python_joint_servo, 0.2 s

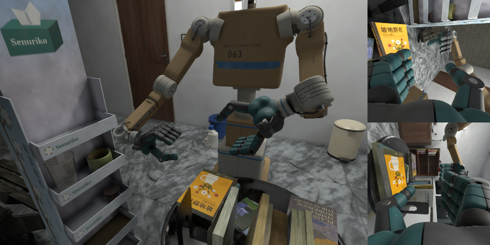R joints 30 26 29 -74 106 61, 488 -217 841, -3 100 -6, 1 6 100, 71, tips 0 -50 180, 43 47 184, 14 47 184, -14 47 184, -43 47 184. L joints 27 11 93 70 -103 114, 501 36 962, -8 -81 -58, -6 -58 81, 89, tips 0 59 181, 43 -56 184, 14 -56 184, -14 -56 184, -43 -56 184. Torso joints 549. Camera 1129 180 1278, -81 -42 -40, -44 90 -6
right.servo_j([0.523, 0.457, 0.501, -1.297, 1.854, 1.060])
right.gripper.move(0.071)
right.move_thumb(0.000, -0.050, 0.180)
right.move_index(0.043, 0.047, 0.184)
right.move_middle(0.014, 0.047, 0.184)
right.move_ring(-0.014, 0.047, 0.184)
right.move_little(-0.043, 0.047, 0.184)
left.servo_j([0.467, 0.192, 1.624, 1.214, -1.793, 1.997])
left.gripper.move(0.089)
left.move_thumb(0.000, 0.059, 0.181)
left.move_index(0.043, -0.056, 0.184)
left.move_middle(0.014, -0.056, 0.184)
left.move_ring(-0.014, -0.056, 0.184)
left.move_little(-0.043, -0.056, 0.184)
torso.move(0.549)

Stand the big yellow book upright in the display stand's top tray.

right.servo_j([0.507, 0.461, 0.548, -1.284, 1.848, 1.087])
right.gripper.move(0.072)
right.move_thumb(0.000, -0.051, 0.180)
right.move_index(0.043, 0.048, 0.184)
right.move_middle(0.014, 0.048, 0.184)
right.move_ring(-0.014, 0.048, 0.184)
right.move_little(-0.043, 0.048, 0.184)
left.servo_j([0.471, 0.196, 1.634, 1.220, -1.795, 2.007])
left.gripper.move(0.090)
left.move_thumb(0.000, 0.060, 0.181)
torso.move(0.524)
